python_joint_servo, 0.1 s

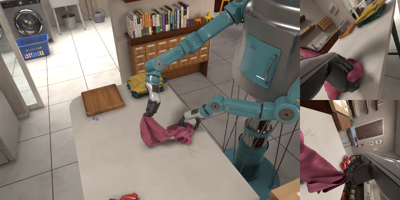R joints 59 11 -47 52 74 -48 -83, 647 -51 207, 53 7 -85, 3 99 10, 0, tips 18 46 122, 25 54 125, 4 52 123. L joints 18 -1 -48 77 -1 -47 18, 419 -62 20, 7 -5 -100, -83 55 -9, 41, tips 15 -18 125, 21 -75 125, 4 -75 125. Torso joints 432. Base. Camera 875 715 899, -24 -75 -61, -93 36 -7
right.servo_j([1.023, 0.193, -0.828, 0.903, 1.300, -0.846, -1.445])
right.gripper.move(0.000)
right.move_thumb(0.018, 0.046, 0.122)
right.move_index(0.025, 0.054, 0.125)
right.move_middle(0.004, 0.052, 0.123)
left.servo_j([0.309, -0.010, -0.837, 1.340, -0.013, -0.814, 0.306])
left.gripper.move(0.041)
left.move_thumb(0.015, -0.018, 0.125)
left.move_index(0.021, -0.075, 0.125)
left.move_middle(0.004, -0.075, 0.125)
torso.move(0.432)
base.move(0.000, 0.000, 0.000)

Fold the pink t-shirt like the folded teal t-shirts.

right.servo_j([1.024, 0.193, -0.828, 0.902, 1.300, -0.846, -1.445])
right.move_thumb(0.018, 0.067, 0.112)
right.move_index(0.020, 0.037, 0.117)
right.move_middle(0.005, 0.046, 0.120)
left.servo_j([0.313, -0.014, -0.838, 1.329, -0.013, -0.817, 0.305])
left.gripper.move(0.042)
left.move_thumb(0.014, -0.018, 0.124)
left.move_middle(0.004, -0.074, 0.125)
